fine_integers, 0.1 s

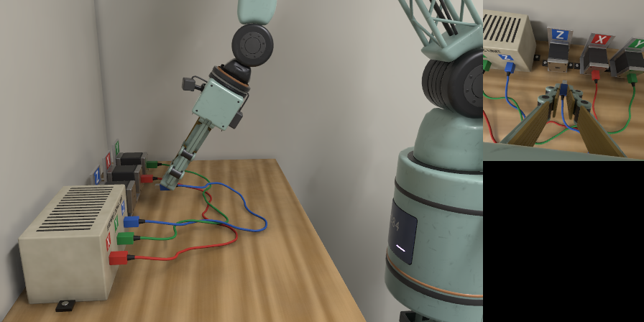R 666 -44 89, 52 -5 -85, -7 -100 2, 17. Base. Camera 598 881 413, -9 -95 -30, -100 9 0
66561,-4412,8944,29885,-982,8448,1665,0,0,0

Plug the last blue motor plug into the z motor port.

68533,-2691,7545,30085,-141,8956,0,2,2,4
